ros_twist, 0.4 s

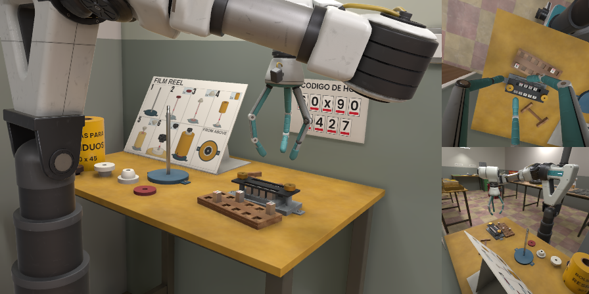R 419 -242 951, 0 0 -100, 14 99 0, 60, tips 0 -36 199, 31 18 199, -31 19 199. Base. Camera -329 -737 1162, 73 65 -23, 67 -74 3

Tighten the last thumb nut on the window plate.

finished: true
